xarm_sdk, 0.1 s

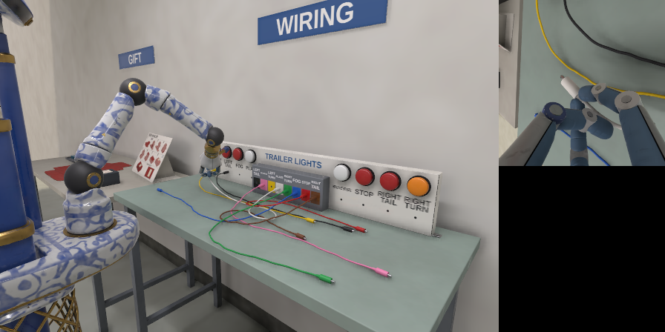R 569 -32 92, 35 56 -75, -42 -63 -66, 13, tips 0 26 111, 9 0 143, -9 -1 143. Base. Camera -343 -999 426, 76 61 -22, 62 -78 -1
arm.set_servo_cartesian([569.4, -32.0, 91.9, -138.7, 0.5, -33.1])
arm.set_gripper_position(76)
arm.move_thumb(0.0, 25.8, 110.6)
arm.move_index(8.5, -0.5, 142.7)
arm.move_middle(-8.7, -1.1, 143.3)
base.move(0.0, 0.0, 0.0)

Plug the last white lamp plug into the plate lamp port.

arm.set_servo_cartesian([586.7, -48.9, 91.6, -138.7, 0.5, -42.6])
arm.set_gripper_position(59)
arm.move_thumb(0.0, 25.7, 110.6)
arm.move_index(-6.7, -1.9, 134.2)
arm.move_middle(6.1, -1.7, 135.7)
base.move(0.0, 0.1, 0.0)
